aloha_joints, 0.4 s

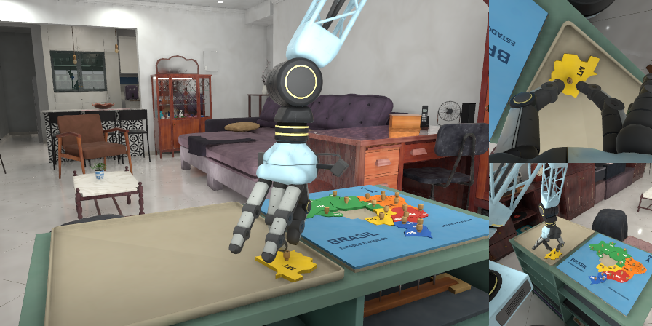R joints 31 45 40 129 -61 28 -47, 545 43 60, -1 5 -100, -25 97 5, 21, tips 0 -23 176, 30 125 157, 0 21 178, -30 125 157. Torso joints 537. Base. Camera 102 550 326, 73 -66 -19, -67 -74 -1
[0.543, 0.788, 0.701, 2.249, -1.065, 0.488, -0.815, 0.14, 0.000, -0.023, 0.176, 0.030, 0.125, 0.157, 0.000, 0.021, 0.178, -0.030, 0.125, 0.157, 0.537, 0.000, 0.000, 0.000]

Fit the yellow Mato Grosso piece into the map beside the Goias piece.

[0.513, 0.822, 0.661, 2.240, -1.122, 0.462, -0.769, 0.14, 0.000, -0.023, 0.176, 0.030, 0.125, 0.156, 0.000, 0.021, 0.178, -0.030, 0.125, 0.157, 0.536, 0.000, 0.000, 0.000]
